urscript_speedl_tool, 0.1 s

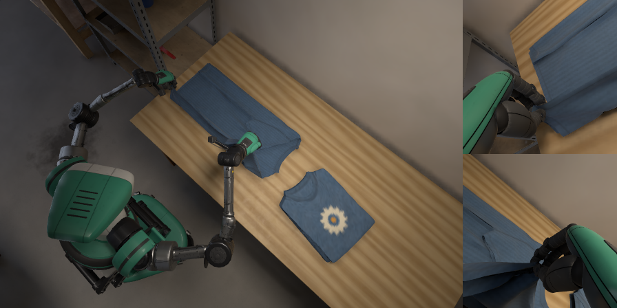R 72 1084 398, 13 98 16, 62 -21 75, 0, tips 15 48 121, 22 57 125, 3 55 124, -12 51 121, -28 53 109. L -296 1192 728, 1 100 1, -67 2 -74, 0, tips 14 -50 120, 22 -57 126, 3 -57 125, -13 -50 122, -28 -52 109. Base. Camera 2077, 0 95 31, 100 0 0

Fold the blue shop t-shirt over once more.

speedl(in_tool([0.005, 0.085, 0.057, -0.06, 0.03, -0.02]), a=5) # right
rq_move(255) # right
set_thumb([0.000, 0.000, 0.000]) # right
set_index([0.000, 0.000, 0.000]) # right
set_middle([0.000, 0.000, 0.000]) # right
set_ring([0.000, 0.000, 0.000]) # right
set_little([0.000, 0.000, 0.000]) # right
speedl(in_tool([-0.010, -0.034, 0.014, 0.00, 0.00, 0.00]), a=5) # left
rq_move(255) # left
set_thumb([0.000, 0.000, 0.000]) # left
set_index([0.000, 0.000, 0.000]) # left
set_middle([0.000, 0.000, 0.000]) # left
set_ring([0.000, 0.000, 0.000]) # left
set_little([0.000, 0.000, 0.000]) # left
set_base([0.000, 0.000, 0.00])
